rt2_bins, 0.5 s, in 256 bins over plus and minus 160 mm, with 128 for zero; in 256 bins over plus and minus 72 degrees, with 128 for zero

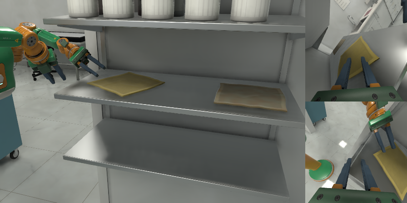R 291 139 1166, -11 66 -74, 85 45 28, 30. L 381 286 1166, 89 -33 -33, -47 -62 -63, 30. Camera 892 -656 1451, -27 89 -37, 96 29 0

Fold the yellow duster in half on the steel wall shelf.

0 149 161 122 140 144 108 159 159 171 121 98 134 174 158
